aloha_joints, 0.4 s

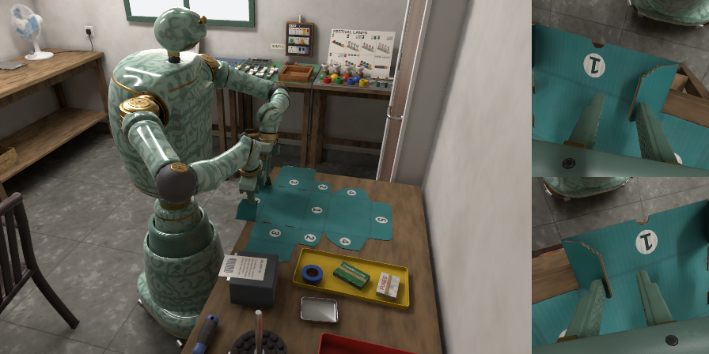R joints 89 51 -97 128 101 -77 100, 373 -134 74, 0 29 -96, 2 96 29, 36. L joints 75 26 -83 118 99 -95 117, 374 3 74, -1 -30 -95, 1 95 -30, 36. Torso joints 303. Base. Camera 664 -1121 794, -21 82 -53, 97 24 0
[1.314, 0.454, -1.444, 2.051, 1.735, -1.651, 2.037, 0.32, 1.547, 0.896, -1.702, 2.232, 1.771, -1.346, 1.738, 0.32, 0.303, 0.000, 0.000, 0.000]

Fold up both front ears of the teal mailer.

[1.143, 0.458, -1.400, 2.003, 1.546, -1.476, 1.876, 0.32, 1.382, 0.890, -1.671, 2.168, 1.634, -1.143, 1.598, 0.32, 0.303, 0.000, 0.000, 0.000]
